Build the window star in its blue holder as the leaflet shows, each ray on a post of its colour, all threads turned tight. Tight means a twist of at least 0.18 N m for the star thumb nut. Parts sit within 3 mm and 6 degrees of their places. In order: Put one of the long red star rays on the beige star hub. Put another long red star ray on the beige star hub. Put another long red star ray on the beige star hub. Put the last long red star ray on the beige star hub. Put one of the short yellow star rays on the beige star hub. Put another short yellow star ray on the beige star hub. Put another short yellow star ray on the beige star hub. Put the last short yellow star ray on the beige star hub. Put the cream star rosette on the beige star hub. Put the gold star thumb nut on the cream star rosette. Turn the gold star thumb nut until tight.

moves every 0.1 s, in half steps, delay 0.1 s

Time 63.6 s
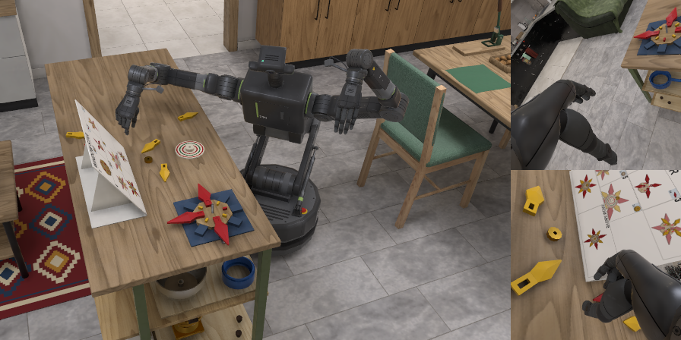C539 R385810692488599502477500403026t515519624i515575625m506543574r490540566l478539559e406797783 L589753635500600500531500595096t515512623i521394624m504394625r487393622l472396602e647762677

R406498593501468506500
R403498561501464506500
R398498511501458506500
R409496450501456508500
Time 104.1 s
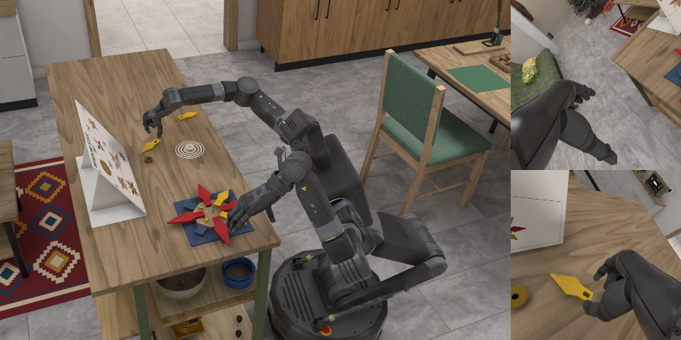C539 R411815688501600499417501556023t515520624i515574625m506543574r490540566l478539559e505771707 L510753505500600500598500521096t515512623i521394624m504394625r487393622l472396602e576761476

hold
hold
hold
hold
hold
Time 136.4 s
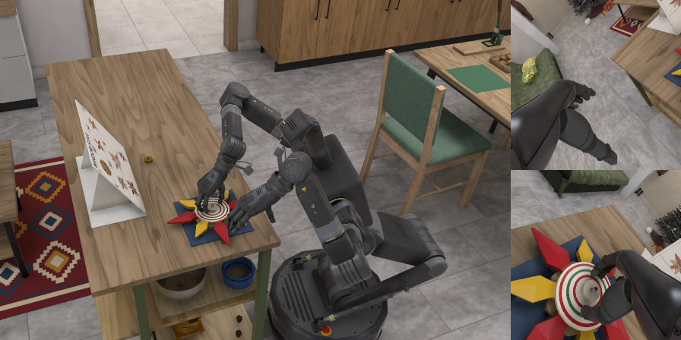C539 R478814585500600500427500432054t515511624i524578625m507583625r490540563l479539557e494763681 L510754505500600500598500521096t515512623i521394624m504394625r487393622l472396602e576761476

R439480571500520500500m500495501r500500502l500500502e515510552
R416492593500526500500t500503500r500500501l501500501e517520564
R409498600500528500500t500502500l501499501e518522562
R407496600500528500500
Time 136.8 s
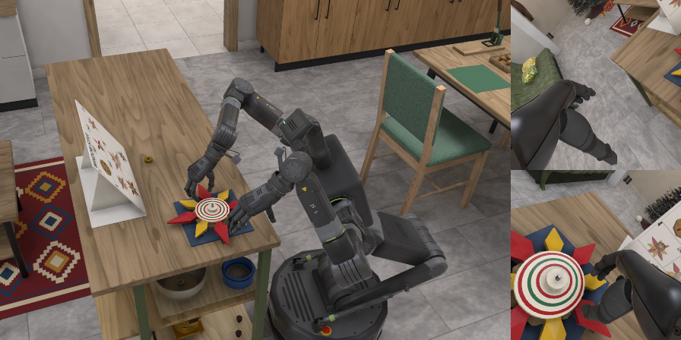C539 R465810599500600500418500443049t515514624i524578625m507578626r490540566l479540559e497763690 L510753505500600500598500521096t515512623i521394624m504394625r487393622l472396602e576761476

R409496602500530500500
R409498602500530500500
R409500602500530502500e513518532
R409498600500528502500e512512526
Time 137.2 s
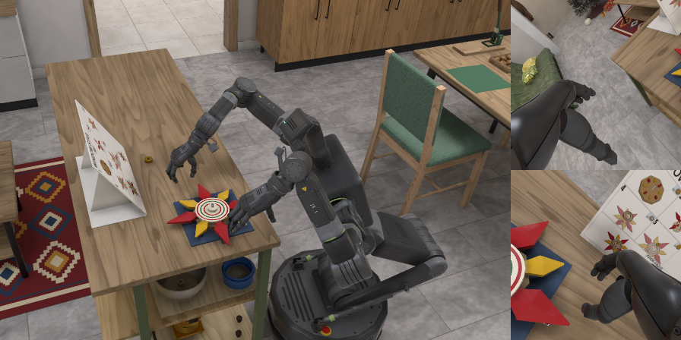C539 R447810619501600500408501460048t515515624i524578625m507578626r490540566l479539560e501768701 L510753505500600500598500521096t515512623i521394624m504394625r487393622l472396602e576761476

R409496600500530502500
R409496602500530500500
R408500604500530500500
R405500603500530502500e493512497
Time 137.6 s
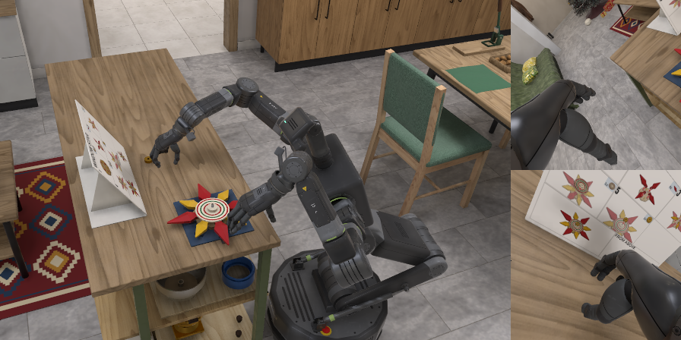C539 R429810639501600499402501480048t515515624i524578625m507578626r490540566l479539560e503771705 L511753505500600500598500521096t515512623i521394624m504394625r487393622l472396602e576761476

R409502600502530502500e490506489
R418508591502526502500e485506482
R430514576500522502500
R456530550500514502500
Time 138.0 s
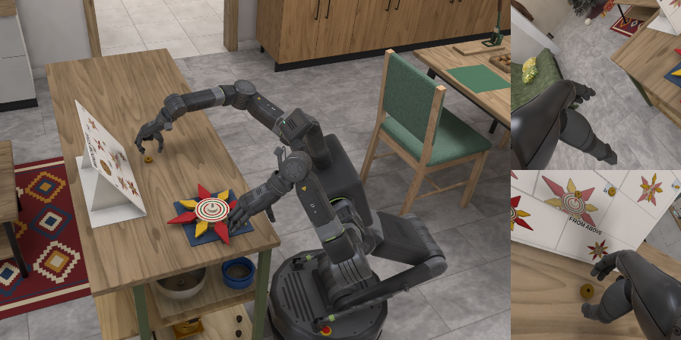C539 R412811658501600500400501498048t515515624i524578625m507578626r490540566l479539560e502772704 L510753505500600500598500521096t515512623i521394624m504394625r487393622l472396602e576761476

R478534526500508502500
R493522507
hold
hold
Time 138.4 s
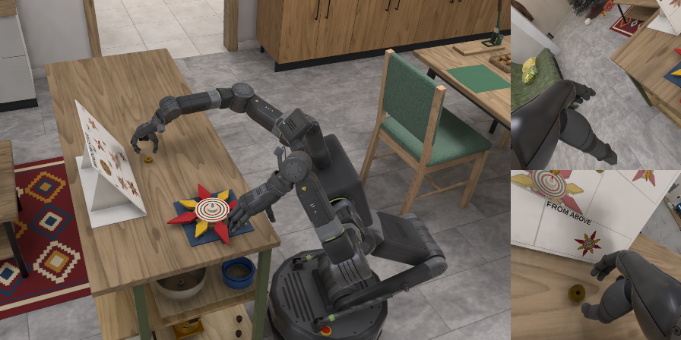C539 R407817663500600500400500504048t515515624i524578625m507578626r490540566l479539560e500776703 L510753505500600500598500521096t515512623i521394624m504394625r487393622l472396602e576761476

hold
hold
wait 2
R504496499
hold
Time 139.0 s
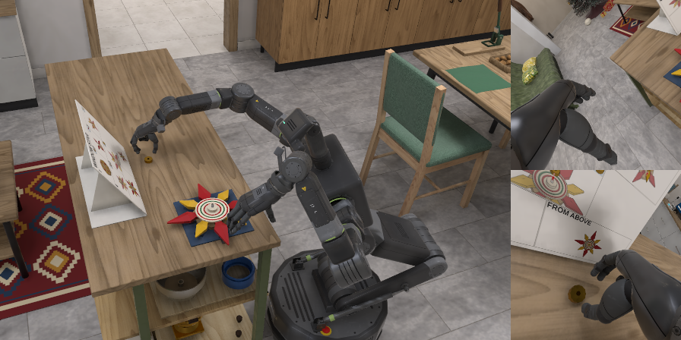C539 R407817663500600500400500504048t515515624i524578625m507578626r490540566l479539560e500776703 L510753505500600500598500521096t515512623i521394624m504394625r487393622l472396602e576761476

R504496499
hold
hold
R502482500
R502468500
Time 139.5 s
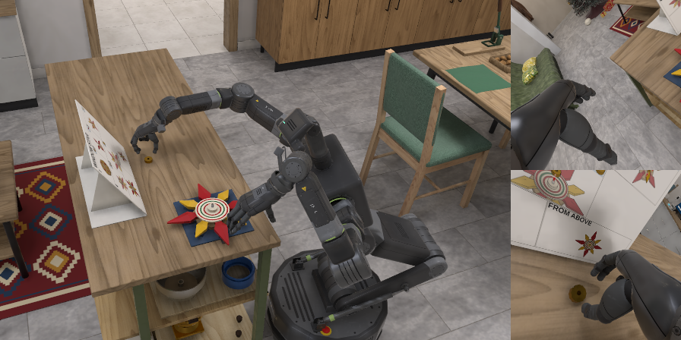C539 R408817663500600500400500504048t515515624i524578625m507578626r490540566l479539560e500776703 L510753505500600500598500521096t515512623i521394624m504394625r487393622l472396602e576761476

R509470490
R515490481
R514514484
R507528493
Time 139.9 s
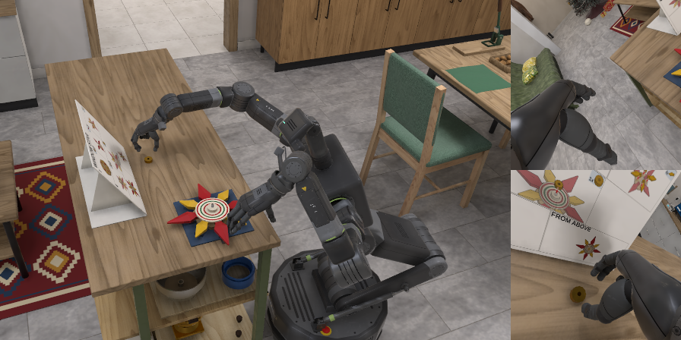C539 R409813660500600500400500504048t515515624i524578625m507578626r490540566l479539560e500774703 L510753505500600500598500521096t515512623i521394624m504394625r487393622l472396602e576761476

R502524500
hold
hold
hold
R502510502e500496498
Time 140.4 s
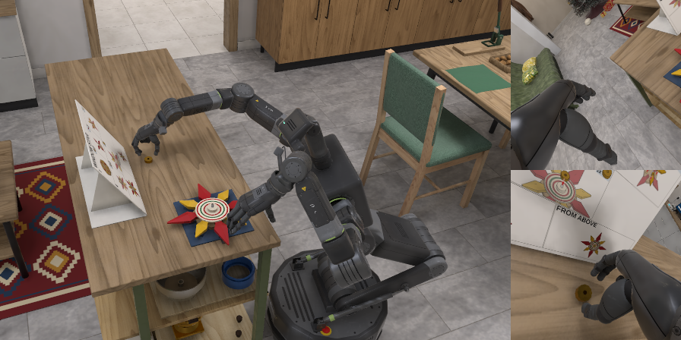C539 R409817660500600500400500504048t515515624i524578625m507578626r490540566l479539560e500776703 L510753505500600500598500521096t515512623i521394624m504394625r487393622l472396602e576761476

R502524502t500502500i500497500m500497500e498502498
R502534500t500505500i500495500m500495500
R502534500i500495500m500495500
R502526502t500505500i500495500m500495500
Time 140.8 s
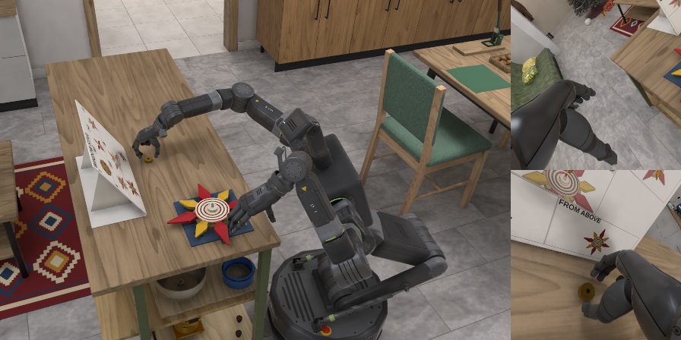C539 R409821660500600500400500504044t515517624i524576625m507576626r490540566l479539560e500776704 L510753505500600500598500521096t515512623i521394624m504394625r487393622l472396602e576761476

R500516502t500504500i500495500m500495500
R502506500t500504500i500495500m500494500
R502502500t500504500i500495500m500494500
Rt500505500i500495500m500494500
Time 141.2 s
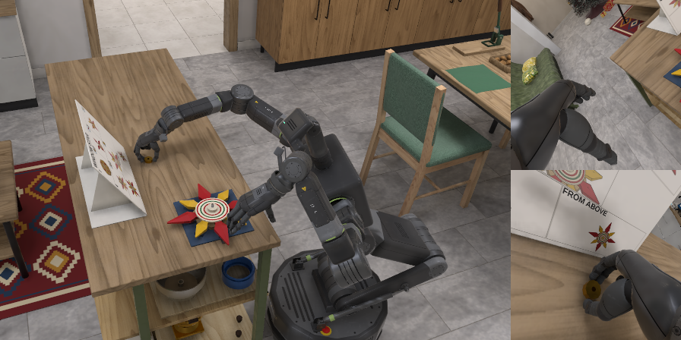C539 R409825660500600500400500504033t515522624i524570625m507569626r490540566l479539560e500778704 L510753505500600500598500521096t515512623i521394624m504394625r487393622l472396602e576761476

Rt500505500i500495500m500494500
Rt500500499i500497500m500499500
Rt501513497i499494498m499494497r500500499l500500499
Rt502527491i498489496m499488494r500500497l500500498
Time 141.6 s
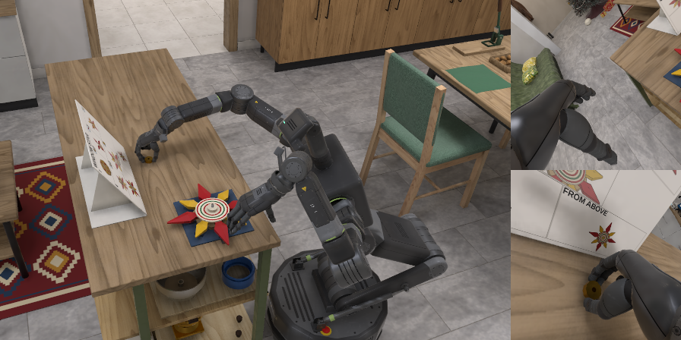C539 R409825660500600500400500504027t515523625i524565626m507565626r490540566l479539560e500778704 L510753505500600500598500521096t515512623i521394624m504394625r487393622l472396602e576761476

R502486502t504536486i497484494m499484492l501500497
R502466502r500500497
R511440492500490502500t503531489m500485494r500500497l501501497
R526422473500470500500t502523492i499488496m500488495r500500497
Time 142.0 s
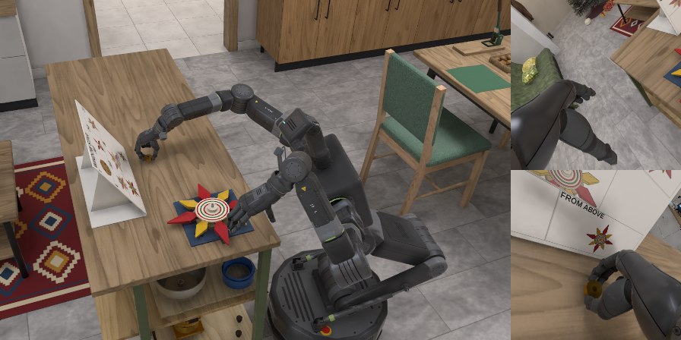C539 R409822660500600500400500503023t516527624i523565625m506564625r490540563l479539557e500777704 L510753505500600500598500521096t515512623i521394624m504394625r487393622l472396602e576761476

R547426454500444500500r500500497l500500498e510484511
R566448432500420500500t502526491i498487496r500500497l500500498e510496514
R578472420500404500500t502529489i497486495m499486494l500500498e506508513
R581488416500398500500t503532488i497484495m499484493r500501498l500501498e496516503
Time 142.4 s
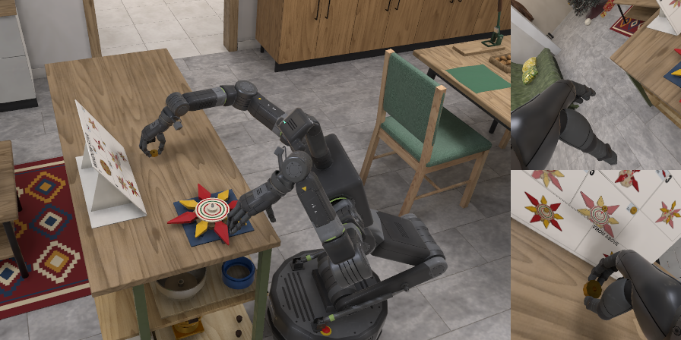C539 R419810650500600500407500462023t515527624i524565625m506564625r491540559l479540554e503775706 L510753505500600500598500521096t515512623i521394624m504394625r487393622l472396602e576761476

R581494416500398500500t503534487i497483494m500483493e486518490
R583494413498398500500t503533487r499501498l500501499e478520479
R583496413498398498500r499501499l500501499e470518464
R583496413500396498500e461516448
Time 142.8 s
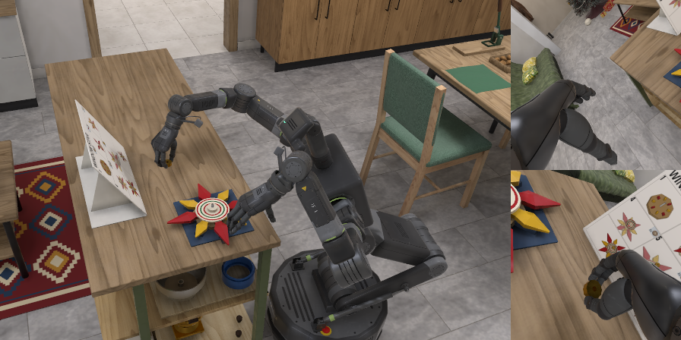C539 R434809633499600500452500412023t515527624i524565625m507564625r490541557l479541552e501777706 L510753505500600500598500521096t515512623i521394624m504394625r487393622l472396602e576761476

R583496411500396498500e459510436
R583496413500398498500r500502499l500501499e457510424
R585496413500396498500e454508408
R583494413500396498500e459504397
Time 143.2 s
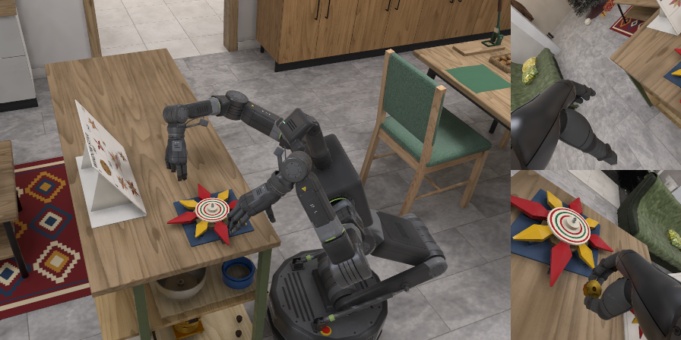C539 R450808616499600500520500402023t515527624i523565625m507564625r490542556l478542551e494780695 L510753505500600500598500521096t515512623i521394624m504394625r487393622l472396602e576761476

R583496413500396498500e463498385
R583496415500398498500e470498377
R580494418500402500500e479498374
R576496423500406500500e489498372
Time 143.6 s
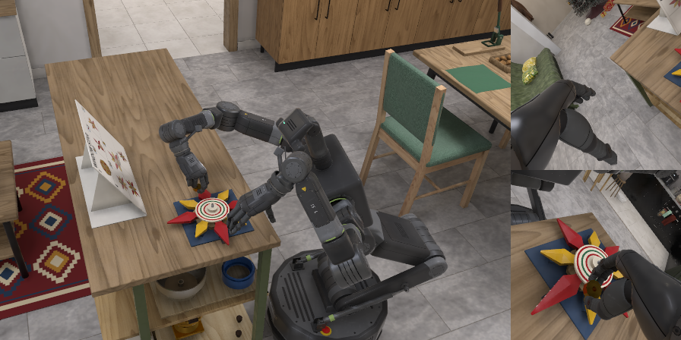C539 R466807598500600500579500438023t515527624i523565625m507564625r490543556l478542551e486779674 L510753505500600500598500521096t515512623i521394624m504394625r487393622l472396602e576761476

R566496434500420500500e497496385
R552496449500438500500e503498408
R534498470500460500500e504500439
R514498488500482500500
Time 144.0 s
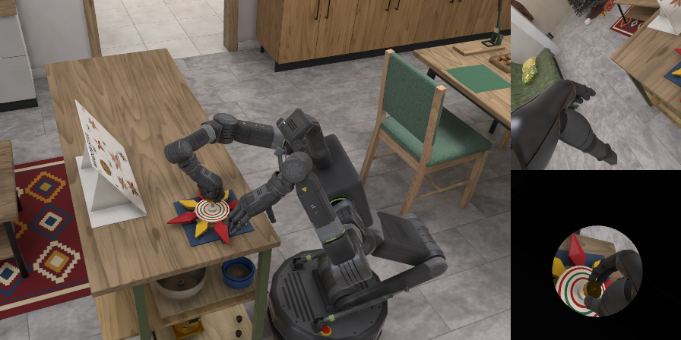C539 R477807585500600500599500485023t515527624i523565625m507564625r490543556l478542551e485779653 L510754505500600500598500521096t515512623i521394624m504394625r487393622l472396602e576761476

hold
hold
hold
hold
hold
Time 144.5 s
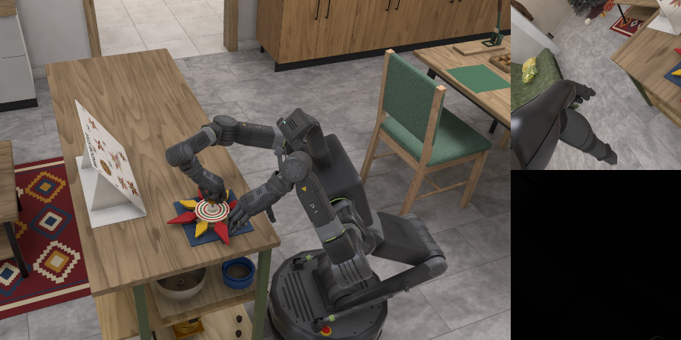C539 R478807584500600500599500489023t515527624i523565625m507564625r490543556l478542551e485779649 L510753505500600500598500521096t515512623i521394624m504394625r487393622l472396602e576761476

R503496504
hold
hold
R501498504
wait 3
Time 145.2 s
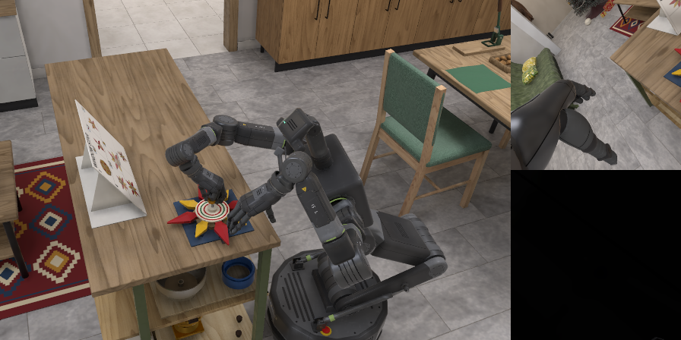C539 R478807585500600500599500489023t515527624i523565625m507564625r490543556l478542551e485779650 L510753505500600500598500521096t515512623i521394624m504394625r487393622l472396602e576761476

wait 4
R502496502500516500500
R502496502500536500500
R503498504500556500500e497500553
R503498504498564500500
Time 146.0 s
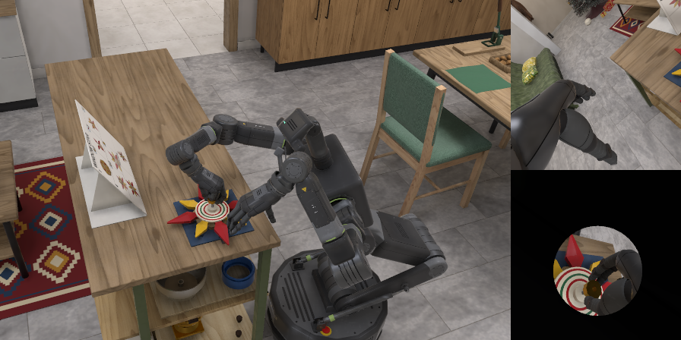C539 R478807585500600500598500479023t515527624i523565625m507564625r490543556l478542551e485779652 L510753505500600500598500521096t515512623i521394624m504394625r487393622l472396602e576761476

R501496504498560500500
R500496502498550498500t502533487i498483494
R502498502500530498500
R502498502500512500500
